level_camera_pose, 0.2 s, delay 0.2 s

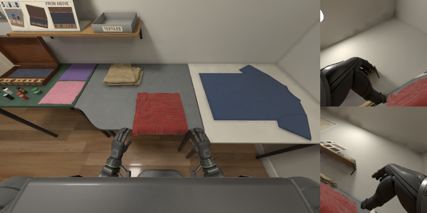R 164 530 197, -34 34 88, 0 -93 36, 64, tips 12 0 105, 17 76 108, 3 78 105, -11 79 102, -24 80 90. L -156 532 197, 34 34 88, 0 93 -36, 67, tips 12 0 104, 18 -79 105, 3 -79 105, -11 -79 102, -23 -80 90. Base. Head 0 54. Camera 630, 0 81 58, 100 0 0
R541633299466534588500407536064t500500500i500500500m500500500r500500500l500500500 L461633299534534588500593464067t500500500i500500500m500500500r500500500l500500500 B500500500 E500500

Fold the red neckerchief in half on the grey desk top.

R541644299466534588500407536065i501503498l500499500 L461644299534534588500593464067l499500500
